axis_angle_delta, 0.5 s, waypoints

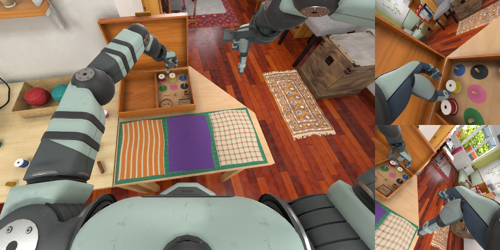R 489 -146 1067, 0 0 -100, 100 0 0, 81, tips 13 -10 103, 18 89 104, 3 90 105, -11 90 102. L 701 78 840, 0 0 -100, -88 47 0, 36, tips 12 -15 105, 20 -63 105, 5 -64 105, -8 -34 55. Base. Head 0 62. Camera 119 0 1362, 46 0 -89, 0 -100 0

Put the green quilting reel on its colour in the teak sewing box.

right position: 0.0 0.1 0.0
left position: -9.9 16.9 3.2; rotation: -0.02 0.00 1.00 20.2; gripper: 5.0; thumb: 0.0 0.7 0.0; index: 0.0 -0.7 0.0; middle: 0.1 -0.6 0.0; ring: 0.0 0.0 0.0
base: 0.0 0.0 0.0
